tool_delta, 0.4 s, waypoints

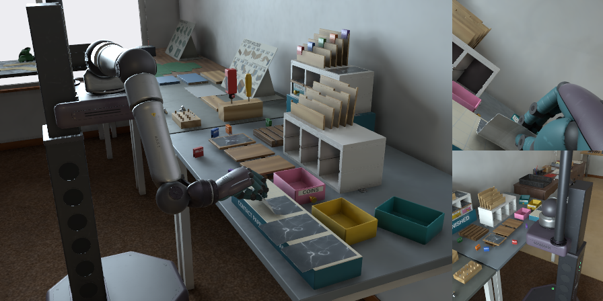R 71 531 1052, 70 65 29, 60 -76 26, 0, tips 16 40 124, 24 51 126, 6 51 125, -10 40 63, -21 39 57. Base. Camera 630, -1 36 93, 100 3 0

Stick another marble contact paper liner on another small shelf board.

R500575484509500500500t500509497i498494498m500495498r500500495l501500497 B500500500
